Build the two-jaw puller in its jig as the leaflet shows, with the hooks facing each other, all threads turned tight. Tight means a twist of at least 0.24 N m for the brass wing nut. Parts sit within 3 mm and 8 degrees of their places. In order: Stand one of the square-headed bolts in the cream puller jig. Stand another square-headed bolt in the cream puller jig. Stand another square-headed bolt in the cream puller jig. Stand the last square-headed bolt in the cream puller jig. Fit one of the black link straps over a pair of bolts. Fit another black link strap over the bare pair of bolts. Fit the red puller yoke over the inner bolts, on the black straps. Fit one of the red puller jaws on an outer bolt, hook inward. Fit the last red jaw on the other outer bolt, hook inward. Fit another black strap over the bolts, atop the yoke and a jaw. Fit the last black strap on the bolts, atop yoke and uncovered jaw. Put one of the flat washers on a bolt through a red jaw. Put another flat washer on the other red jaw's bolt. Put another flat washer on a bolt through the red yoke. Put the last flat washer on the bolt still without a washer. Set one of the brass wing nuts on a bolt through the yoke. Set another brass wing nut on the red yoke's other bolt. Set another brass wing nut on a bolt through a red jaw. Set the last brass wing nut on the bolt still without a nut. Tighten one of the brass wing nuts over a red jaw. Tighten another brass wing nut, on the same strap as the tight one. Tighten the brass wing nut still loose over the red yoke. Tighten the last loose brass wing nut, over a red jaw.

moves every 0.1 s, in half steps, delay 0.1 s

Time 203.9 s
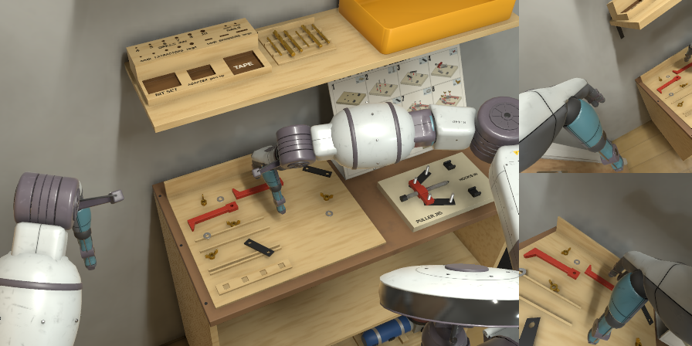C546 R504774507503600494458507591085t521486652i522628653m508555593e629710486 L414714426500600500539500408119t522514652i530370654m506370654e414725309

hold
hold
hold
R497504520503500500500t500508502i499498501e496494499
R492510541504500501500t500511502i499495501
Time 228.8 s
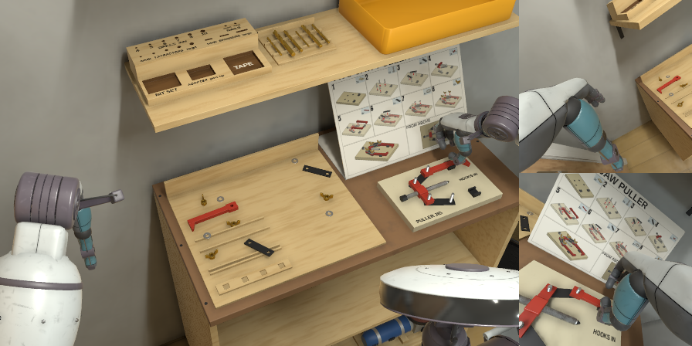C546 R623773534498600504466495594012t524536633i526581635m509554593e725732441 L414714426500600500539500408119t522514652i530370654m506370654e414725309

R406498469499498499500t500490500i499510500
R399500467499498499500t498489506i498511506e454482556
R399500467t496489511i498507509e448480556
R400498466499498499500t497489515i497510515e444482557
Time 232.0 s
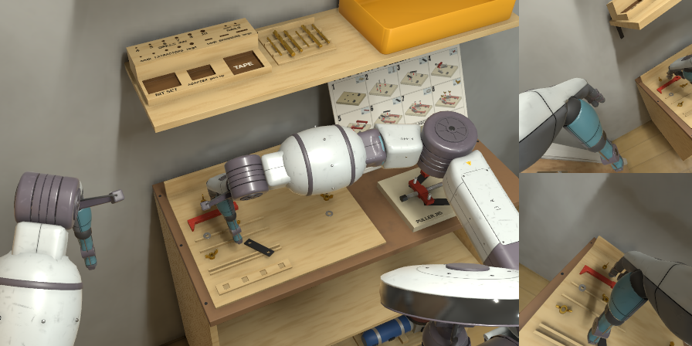C546 R477775484503600494458507590085t521486652i521629653m509554593e601718484 L414714426500600500539500408119t522514652i530370654m506370654e414725309

hold
hold
hold
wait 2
R489514505
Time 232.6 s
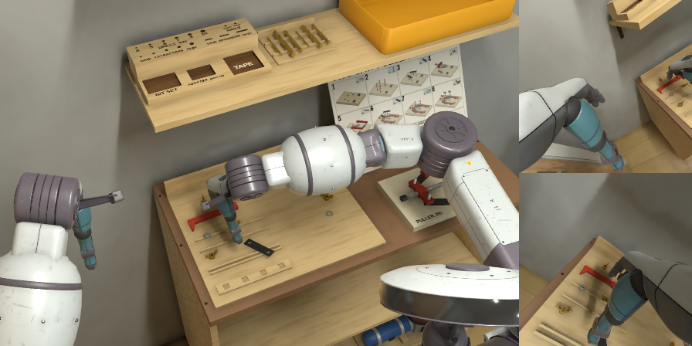C546 R477775484503600494458507590085t521486652i521629653m509554593e601718484 L414714426500600500539500408119t522514652i530370654m506370654e414725309

R480528511499498501500
R480534511
R486528511
R493524504
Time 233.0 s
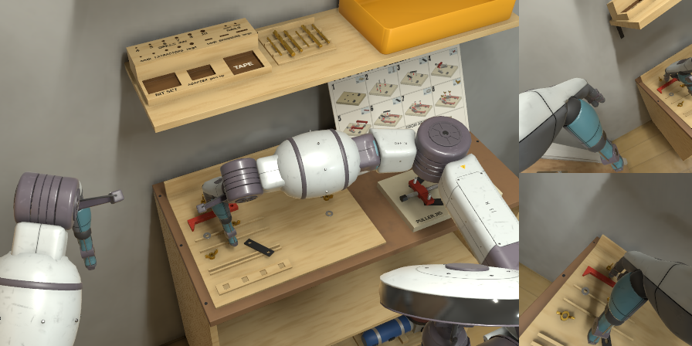C546 R473782487503600493457507590085t521486652i521629653m509554593e598722484 L414714426500600500539500408119t522514652i530370654m506370654e414725309

R500520500
R503510494e500498500
R506504489
R509500480
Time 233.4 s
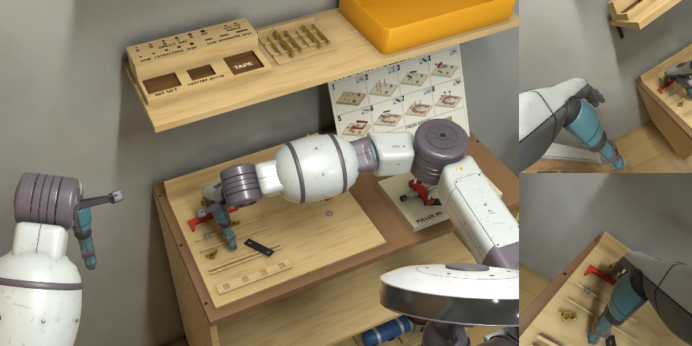C546 R473784486502600494457507590086t521486652i521630652m509554593e598722484 L414714426500600500539500408119t522514652i530370654m506370654e414725309

R513500476
R513500473
R510498476i501498501
R506482486
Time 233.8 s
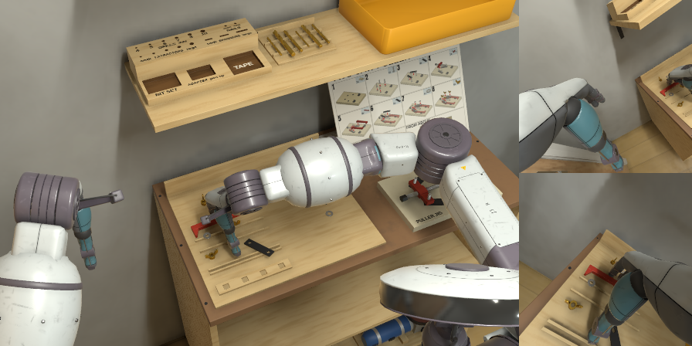C546 R476783480502600494457507590086t521486652i522630653m509554593e600723485 L414714426500600500539500408119t522514652i530370654m506370654e414725309

R503466494e500478497
R500458500i500499500e499472496
R500462500i499500500e499474496
R500476500i499501500e497486497
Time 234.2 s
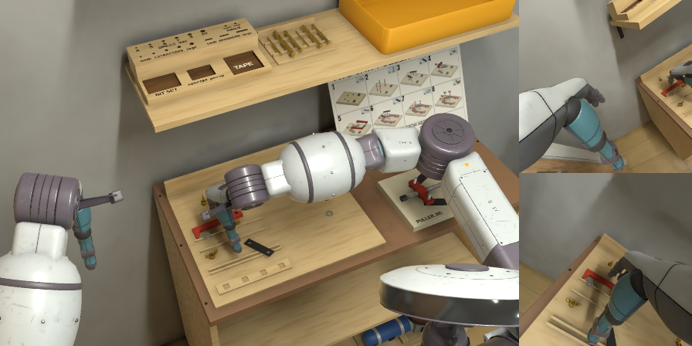C546 R476776480502600494457507590085t521486652i522629653m509554593e600718484 L414714426500600500539500408119t522514652i530370654m506370654e414725309

hold
hold
hold
R497504517503500500500t500502501i500498501
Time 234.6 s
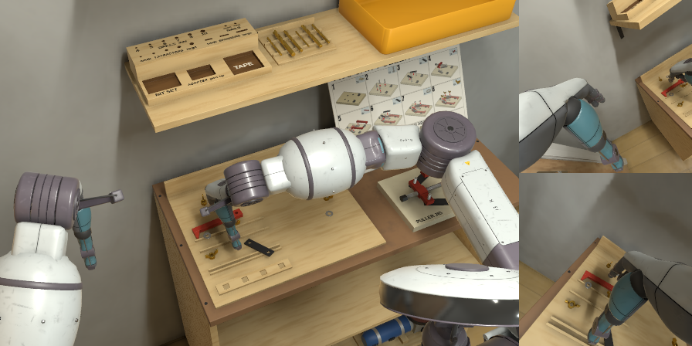C546 R476775480503600494457507590084t521486652i521627654m509554593e600717484 L414714426500600500539500408119t522514652i530370654m506370654e414725309

R494508537504500501500t500505501i500495501
R492514552506500503500t500508501i500492501
R491516559508500503500t500510501i500490500
R492516549t500511501i500490500e501508501
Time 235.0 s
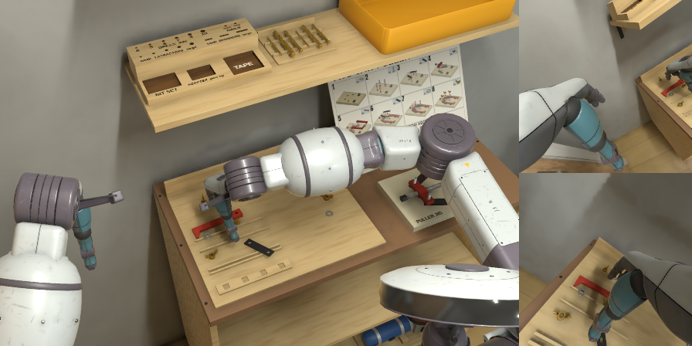C546 R474778491501600498457502590070t521495653i522616655m509554593e600720485 L414714426500600500539500408119t522514652i530370654m506370654e414725309

R495514532506500503500t500509501i500490500e504504501
R498510516i500490500
Rt500502498i500489495
Rt500505499i501489489
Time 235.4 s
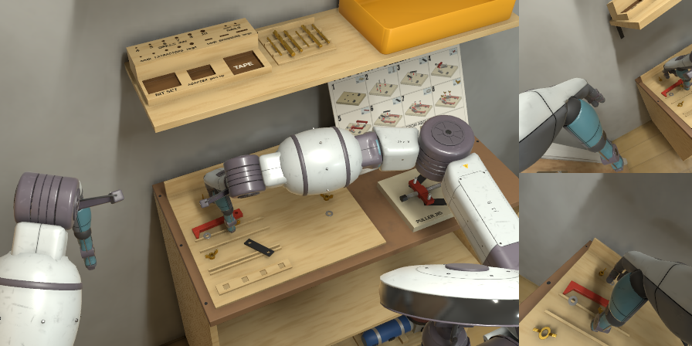C546 R474780494500600500457500590056t522503654i522604654m509554593e600721485 L414714426500600500539500408119t522514652i530370654m506370654e414725309

Rt500508500i502490485
Rt500508498i503492485
Rt500510492i502492491
Rt502511486i502491496
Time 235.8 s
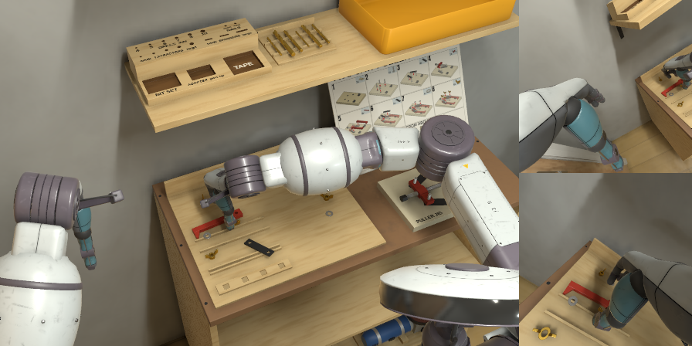C546 R474780494500600500457500590039t522513651i525591636m509554593e600721485 L414714426500600500539500408119t522514652i530370654m506370654e414725309

Rt502511482i501490500
Rt502510487i501495500
Rt500509493i500495500
Rt500509498i500497500
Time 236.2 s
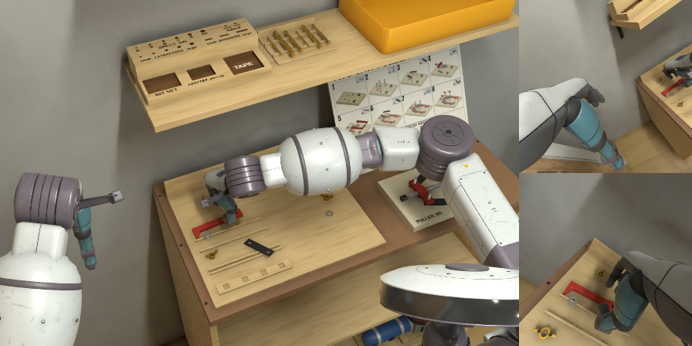C546 R474780494500600500457500590020t524528634i526582635m509554593e600721485 L414714426500600500539500408119t522514652i530370654m506370654e414725309

Rt500507499
Rt500503500
Rt500502500
Rt500502500
Rt501500500
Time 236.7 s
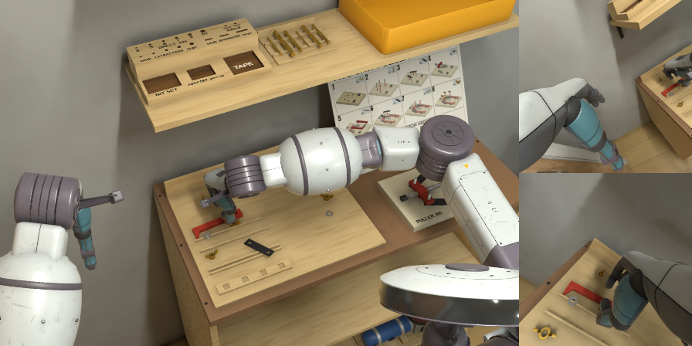C546 R474780494500600500457500590012t524534633i526579635m509554592e600721485 L414714426500600500539500408119t522514652i530370654m506370654e414725309

Rt501502499i501497499m500500499
Rt500501500i500499500m500501500
Rt500502499i500498499
Rt500502500i500501500m500500501
R493512498494498497500
R485530496486494494500
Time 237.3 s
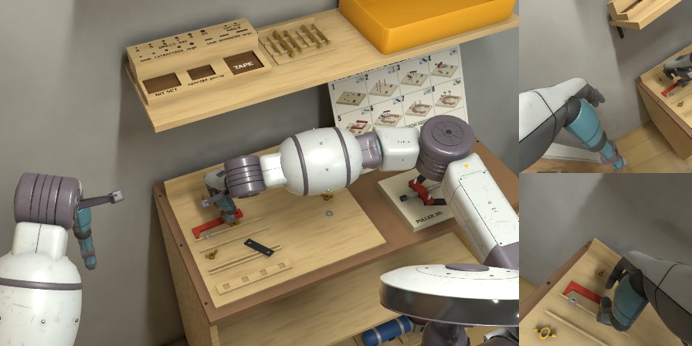C546 R473781494502600497456503590010t525537633i526579635m509554593e600721485 L414714426500600500539500408119t522514652i530370654m506370654e414725309

R483542494486494494500
R489544497490498496500
R494534500494500497500e490514498
R499526499
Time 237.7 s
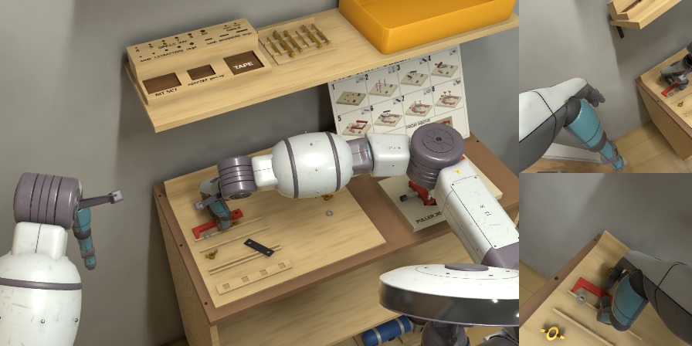C546 R471790493505599490455511588010t525537633i526579635m509554593e596727484 L414714426500600500539500408119t522514652i530370654m506370654e414725309

R500512500
R501506499
Ri499501501
R500506500
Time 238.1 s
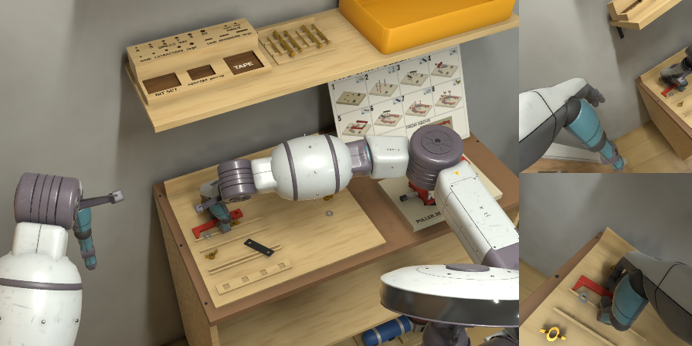C546 R471790493505599491454510588009t525537633i526579634m509554593e596727484 L414714426500600500539500408119t522514652i530370654m506370654e414725309

hold
Rt499503500i500497501
Rt499504500i500496501
Rt500504500
Rt500498500i500496501
Ri500496501
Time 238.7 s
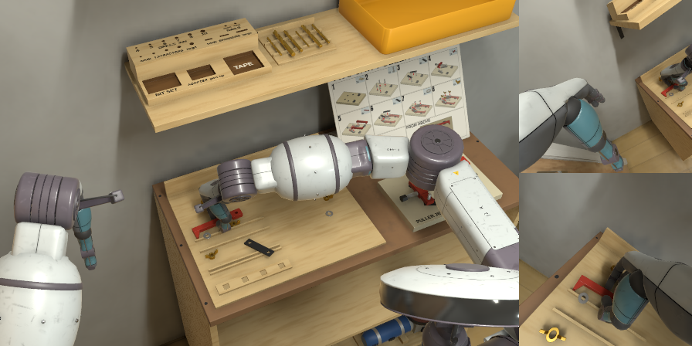C546 R471790493504599491454510588004t524540633i527575635m509554593e596727484 L414714426500600500539500408119t522514652i530370654m506370654e414725309

Ri500496501
Rt501500500i500501500
Rt500504499i500499499m500500499
Rt501507498i501496498m500500496
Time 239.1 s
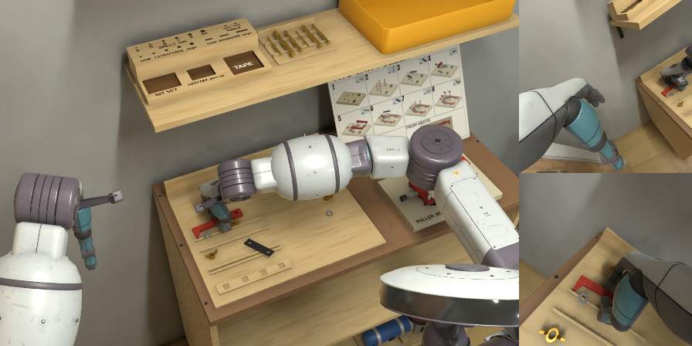C546 R471790493505599491455510588004t524539633i527573634m509554592e596727484 L414714426500600500539500408119t522514652i530370654m506370654e414725309

Rt501509496i501493497
Rt501508497m500500496
Ri501492497m500500496
R500500497m500500496
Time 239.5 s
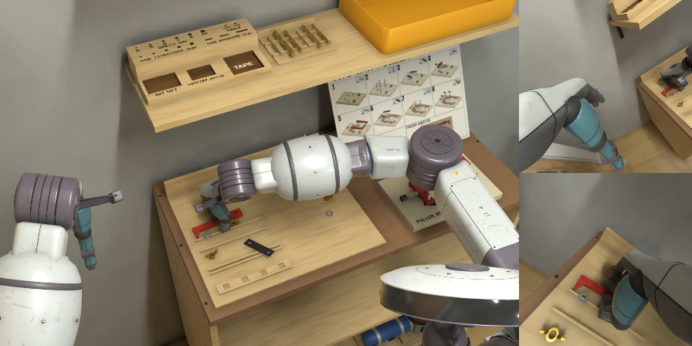C546 R471790493505599491455510588002t524541632i527572634m509554587e596727484 L414714426500600500539500408119t522514652i530370654m506370654e414725309

R500494497m500500496
R500486500m500500496
R500478500t501508497i502491496m500500496
R500470500
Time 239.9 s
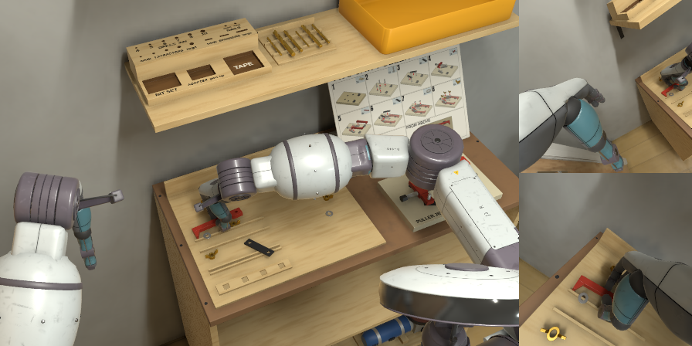C546 R471787493505599490454511588002t525541632i527571635m509554582e596726484 L414714426500600500539500408119t522514652i530370654m506370654e414725309

R500466500t501509497m500501497
R500476500
R500490500
hold
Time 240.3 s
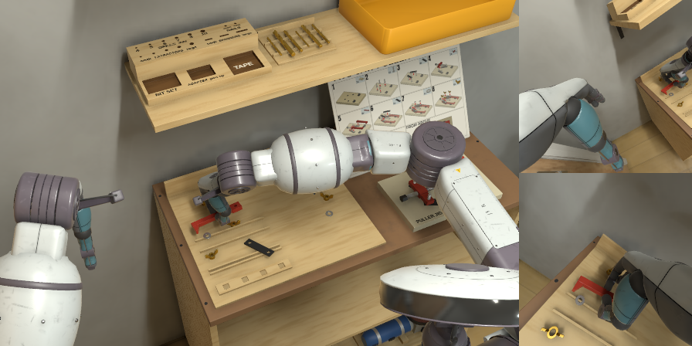C546 R471783493505599491454511588002t524542633i528572635m509555580e596724484 L414714426500600500539500408119t522514652i530370654m506370654e414725309

hold
R501480501500504500500e497480497
R504464504500512500500
R507468507503522500500
R510488510503532497500
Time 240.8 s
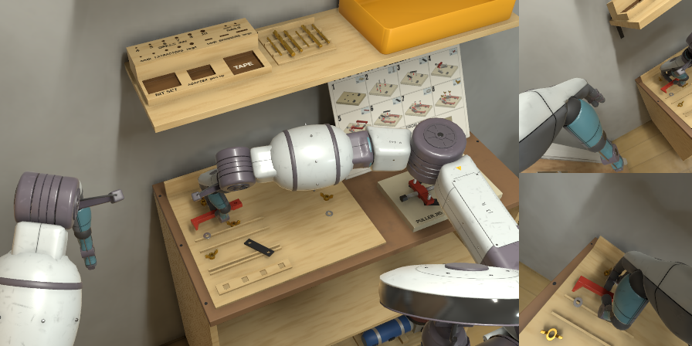C546 R471779494504599490460511591002t524542633i528572636m509555580e596720483 L414714426500600500539500408119t522514652i530370654m506370654e414725309

R510496513503536497500
R510498513504536499500
R511498511504536499500e482492493
R513498510503536497500e476486490
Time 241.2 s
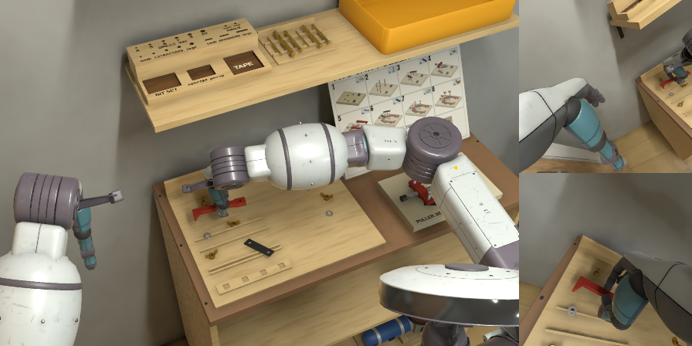C546 R473778497502600492485509599002t524542633i528572636m509555580e592719482 L414714426500600500539500408119t522514652i530370654m506370654e414725309

R513498510503536497500
R511498511503536497500
R511502511503536497500
R508500511503536497500
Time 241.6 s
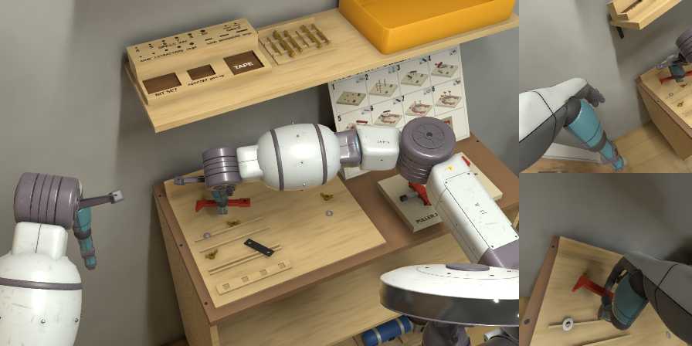C546 R476778499501600493516507599002t524542633i528572636m509555580e587719480 L414714426500600500539500408119t522514652i530370654m506370654e414725308

R511500511504536499500
R511498511504536499500e476494490
R510498510503536497500e475482485
R511496511503536497500e472470483
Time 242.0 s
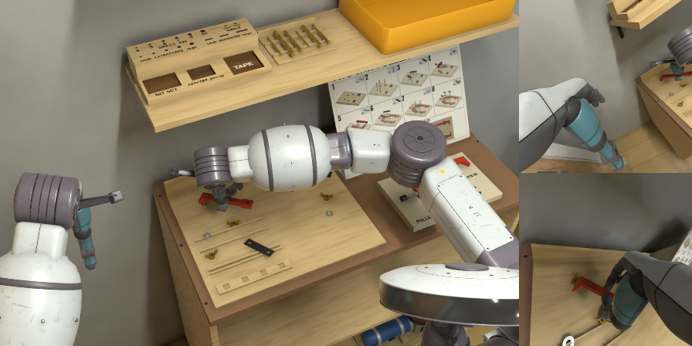C546 R478778502500600495539505592002t524542633i528572636m509555580e582718478 L414714426500600500539500408119t522514652i530370654m506370654e414725309

R511498511503536497500e473466481
R511498511501536499500t501508497i501490494m500501499e471470481
R511498511501536499500e472472480
R510494513504536499500e468472478
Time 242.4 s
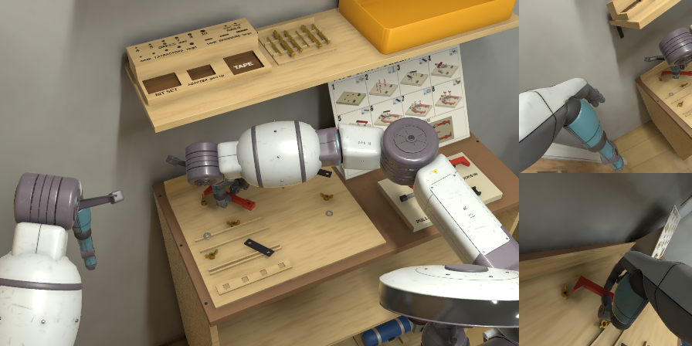C546 R481778505499600496565503576002t524541633i527571635m509556579e576711474 L414713426500600500539500408119t522514652i530370654m506370654e414724308

R511500511504536499500e475494485
R510500510503536497500e477520494
R511502511501536499500e479526495
R511510511501536499500e480526494
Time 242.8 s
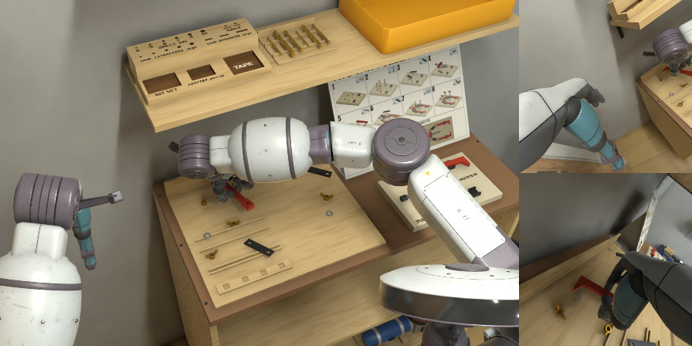C546 R483778507499600498581501558002t524541633i527571635m509556579e572713472 L414714426500600500539500408119t522514652i530370654m506370654e414725309

R510520510503530497500e479522493
R507534507503524497500
R504540504501514499500
R501538501e499534504
